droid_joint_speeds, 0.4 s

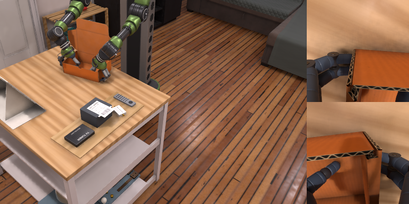R joints -6 35 44 39 -81 88, 634 -100 13, -6 -3 -100, 3 -100 3, 61, tips 0 -40 137, 12 38 139, -12 38 139. L joints -3 31 48 40 -75 84, 651 125 2, 7 1 -100, 4 -100 -1, 16, tips 0 18 127, 12 -15 128, -12 -15 128. Torso joints 668. Base. Camera 1905 958 1051, -73 -28 -63, -40 91 6

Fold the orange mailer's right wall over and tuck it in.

[0.00, 0.00, 0.00, 0.00, 0.00, 0.00, 0.47, 0.000, 0.003, 0.000, 0.000, 0.000, 0.000, 0.000, 0.000, 0.000, 0.01, 0.00, 0.00, 0.01, -0.01, -0.01, 1.00, 0.000, -0.010, -0.005, 0.000, 0.008, -0.001, 0.000, 0.006, -0.001, 0.000, 0.000, 0.000, 0.000]
